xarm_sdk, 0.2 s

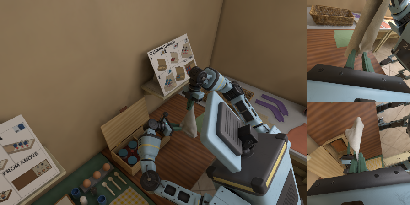R 481 -71 399, 0 17 -98, -99 14 3, 2. L 520 -47 226, -41 -81 -41, -89 45 0, 21. Base. Camera 82 678 1141, 51 -57 -65, -74 -67 0
right.set_servo_cartesian([480.9, -70.7, 399.3, 178.5, 9.9, -98.5])
right.set_gripper_position(14)
left.set_servo_cartesian([520.3, -47.0, 226.2, -180.0, -65.8, -116.7])
left.set_gripper_position(160)
base.move(0.0, 0.0, 0.0)

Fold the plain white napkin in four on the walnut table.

right.set_servo_cartesian([480.8, -70.6, 399.4, 178.5, 9.9, -98.4])
right.set_gripper_position(2)
left.set_servo_cartesian([517.5, -54.3, 223.7, -179.9, -65.8, -116.7])
left.set_gripper_position(137)
base.move(-0.2, -0.1, 0.0)
